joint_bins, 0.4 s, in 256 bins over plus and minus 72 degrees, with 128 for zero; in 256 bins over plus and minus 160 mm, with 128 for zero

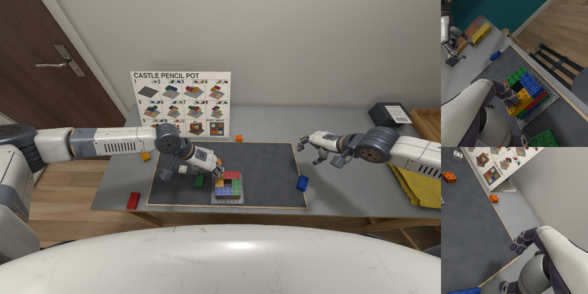R joints 77 86 -108 120 60 -28 18, 426 -337 142, 0 0 -100, 87 49 0, 55, tips 14 12 125, 24 81 126, 6 82 125, -10 40 66, -22 39 59. L joints 66 42 -99 113 84 -42 -34, 373 44 100, 0 0 -100, 15 99 0, 54, tips 15 -13 124, 23 -81 125, 6 -81 125, -10 -40 66, -21 -39 60. Torso joints 760. Base. Head -1 58. Camera 119 -1 697, 53 -1 -85, -2 -100 0

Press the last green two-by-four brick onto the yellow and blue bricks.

128 128 128 128 128 128 128 146 128 128 128 128 128 128 128 128 128 128 128 128 128 128 128 122 131 128 120 135 130 110 143 128 128 128 128 128 128 128 128 128 128 128 128 128 128 128 128 128 128 128 128 128
